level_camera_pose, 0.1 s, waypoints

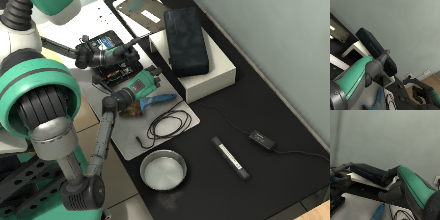R -126 1266 1110, 27 67 69, 73 -61 30, 32, tips 15 23 125, 24 70 125, 6 70 125, -10 40 66, -21 39 59. L -167 1283 1200, 75 -2 -66, -66 2 -75, 0, tips 67 -95 80, 23 -42 60, 6 -41 60, -12 -35 47, -29 -43 57. Camera 1412, -5 79 61, 100 6 0
R469816528527567569573439530032t500500500i500500500m500500500r500500500l500500500 L458821550575498434434502425000t500500500i500500500m500500500r500500500l500500500

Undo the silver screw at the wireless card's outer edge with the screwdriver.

R469817528527567569573439530032t500500499 L460823553590495456456501410000t498499500i500497496m500497495r500497500l500498499
